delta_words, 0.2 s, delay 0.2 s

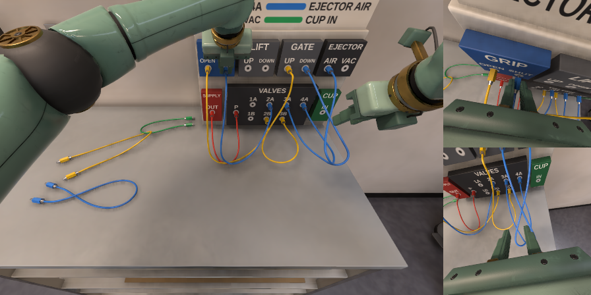R 266 238 314, -6 82 57, 99 0 10, 28. L 12 221 526, 0 82 57, 100 0 1, 13. Base. Head 0 46. Camera 1289, 0 72 69, 100 0 0

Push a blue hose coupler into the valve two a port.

R away 1 L away 10 tipaway 0 close 12 B500500500 E500499
